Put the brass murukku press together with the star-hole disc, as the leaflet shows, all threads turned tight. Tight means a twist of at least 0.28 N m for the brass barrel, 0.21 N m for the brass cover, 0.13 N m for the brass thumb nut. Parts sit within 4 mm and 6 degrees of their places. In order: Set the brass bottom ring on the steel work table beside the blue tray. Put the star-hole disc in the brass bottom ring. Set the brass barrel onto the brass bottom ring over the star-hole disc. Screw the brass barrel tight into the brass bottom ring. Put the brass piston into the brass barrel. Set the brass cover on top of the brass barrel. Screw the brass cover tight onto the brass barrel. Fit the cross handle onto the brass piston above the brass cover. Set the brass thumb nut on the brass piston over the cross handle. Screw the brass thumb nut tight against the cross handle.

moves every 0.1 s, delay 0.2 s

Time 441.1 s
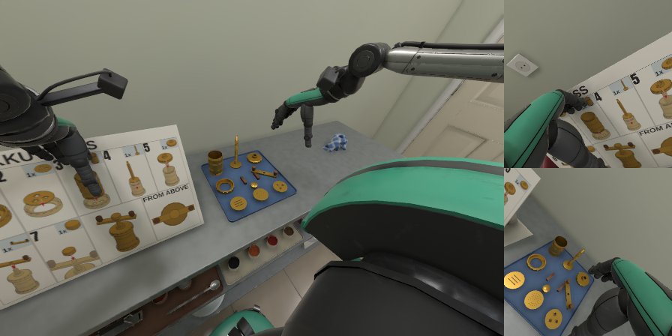C541 R533557354500600500433500574096t515488623i521606624m504606625r487607622l472604602e606502274 L427563308500600500568500427096t515512623i521394624m504394625r487393622l472396602e395533222 E457536

hold
R500496499 L500496500e501504501
R501489499e507503503 L501489499e505508503
R501480499e511501506 L501480499e508508504
R501474500501500501500e510495507 L501474499e511504504
R501474500e507488506 L501474499e511499503
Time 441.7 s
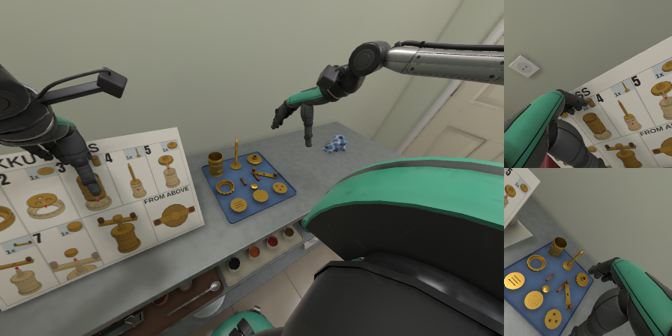C541 R533556354500600500433500574096t515488623i521606624m504606625r487607622l472604602e606505275 L426562309500600500568500427096t515512623i521394624m504394625r487393622l472396602e396537223 E457536

R500477500e505485506 L500478499e510496501
R499480500e504484506 L499481500e510495501
R499480500500500499500e504483506 L499482501e511497502
R499484500e503482506 L500485501e513500502
